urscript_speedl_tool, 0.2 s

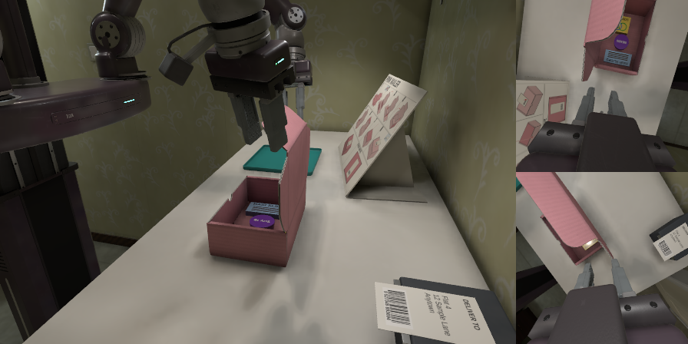R 6 116 423, 19 94 28, 75 5 -66, 35. L 77 158 753, 0 93 -36, -96 9 25, 28. Base. Camera 365, -1 37 93, 100 3 0

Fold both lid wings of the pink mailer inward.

speedl(in_tool([-0.038, 0.075, 0.052, 0.06, 0.06, -1.32]), a=5) # right
rq_move(173) # right
speedl(in_tool([0.058, -0.125, -0.025, 0.01, -0.05, 0.10]), a=5) # left
rq_move(179) # left
set_base([0.000, 0.000, 0.00])
